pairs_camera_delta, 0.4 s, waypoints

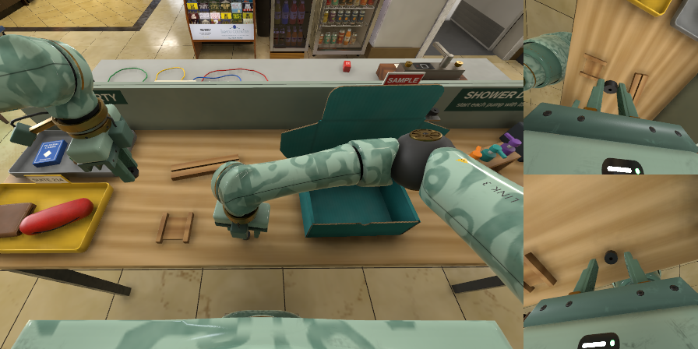R -41 139 537, -1 57 82, 99 11 -6, 48. L -273 -9 447, 0 58 82, -17 -80 57, 24. Base. Head 0 55. Camera 1354, 0 -57 -82

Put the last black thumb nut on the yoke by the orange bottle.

R: position x=+1 y=+11 z=+14 rotation rx=+0.1 ry=-0.1 rz=+0.0 | L: position x=+0 y=+0 z=+0 grip=-10 | base forward=+0 left=+0 turn_left=+0.0
